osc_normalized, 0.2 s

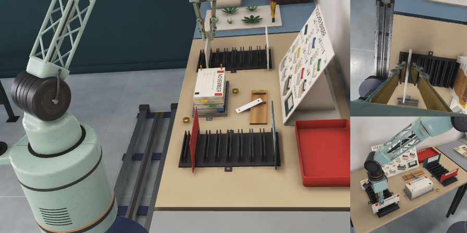R 716 -464 118, 0 0 -100, 0 -100 0, 24. Camera -1107 -678 942, 81 19 -56, 13 -98 -13

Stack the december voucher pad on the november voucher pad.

[0.000, 0.000, 0.000, -0.008, -0.008, 0.000, 1.00]
